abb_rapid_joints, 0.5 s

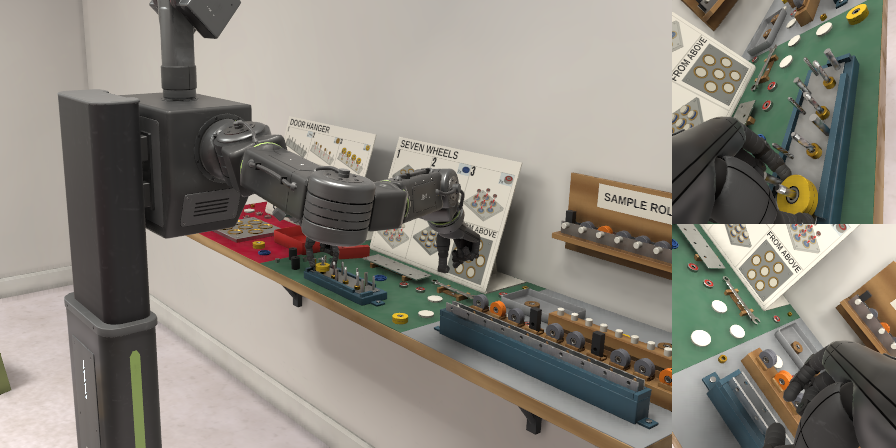R joints 107 102 -115 126 75 -49 11, 402 -379 154, 0 0 -100, 96 29 0, 12, tips 14 22 91, 14 57 92, 5 36 62, -9 34 55, -18 33 50. L joints 70 47 -99 122 39 -48 46, 429 67 46, 0 0 -100, -71 71 0, 21, tips 13 -15 105, 13 -61 106, 5 -38 53, -9 -36 47, -18 -35 43. Torso joints 721. Base. Camera -625 -1411 640, 57 78 -27, 81 -59 1
T_ROB_R: MoveAbsJ [106.9,102.2,-114.7,126.5,75.3,-48.9,10.9], vmax, fine, tool0;
T_ROB_R: g_MoveTo 12.0;
T_ROB_R: Set_thumb [14.4,22.0,90.6];
T_ROB_R: Set_index [14.3,56.8,91.7];
T_ROB_R: Set_middle [5.2,36.3,62.2];
T_ROB_R: Set_ring [-8.7,34.0,55.1];
T_ROB_R: Set_little [-18.3,32.7,50.3];
T_ROB_L: MoveAbsJ [69.8,47.2,-99.1,121.5,38.9,-48.2,45.7], vmax, fine, tool0;
T_ROB_L: g_MoveTo 21.2;
T_ROB_L: Set_thumb [12.9,-15.5,104.9];
T_ROB_L: Set_index [13.0,-60.8,105.9];
T_ROB_L: Set_middle [5.2,-37.7,52.7];
T_ROB_L: Set_ring [-8.8,-35.9,46.8];
T_ROB_L: Set_little [-18.3,-34.8,42.6];
Set_torso [721.1];
Set_base [0.0,0.0,0.0];

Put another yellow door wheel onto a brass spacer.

T_ROB_R: MoveAbsJ [107.0,102.2,-114.5,126.6,75.4,-49.2,11.0], vmax, fine, tool0;
T_ROB_R: g_MoveTo 12.5;
T_ROB_R: Set_index [14.3,55.9,91.6];
T_ROB_R: Set_middle [5.2,36.5,61.8];
T_ROB_R: Set_ring [-8.7,34.0,55.0];
T_ROB_R: Set_little [-18.1,32.6,50.3];
T_ROB_L: MoveAbsJ [77.6,59.4,-100.2,126.3,51.0,-44.4,35.1], vmax, fine, tool0;
T_ROB_L: g_MoveTo 35.9;
T_ROB_L: Set_thumb [12.8,-6.1,104.9];
T_ROB_L: Set_index [13.0,-71.7,105.0];
T_ROB_L: Set_middle [5.2,-36.6,61.1];
T_ROB_L: Set_ring [-8.8,-34.6,53.4];
T_ROB_L: Set_little [-17.9,-33.1,47.6];
Set_torso [719.9];
Set_base [0.0,0.1,0.0];
